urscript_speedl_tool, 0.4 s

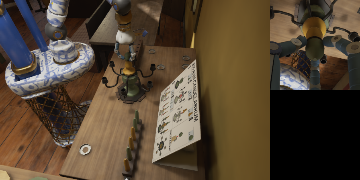R -64 527 734, 1 100 -1, -42 -1 -91, 32, tips 0 -24 146, 21 12 146, -21 12 147. Base. Camera 1551, -4 72 69, 100 5 0

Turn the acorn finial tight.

speedl(in_tool([0.000, -0.001, 0.001, 0.00, -0.02, -0.98]), a=5)
rq_move(174)
set_thumb([0.000, -0.013, 0.000])
set_index([0.011, 0.007, 0.000])
set_middle([-0.013, 0.009, 0.000])
set_base([0.000, 0.000, 0.000])
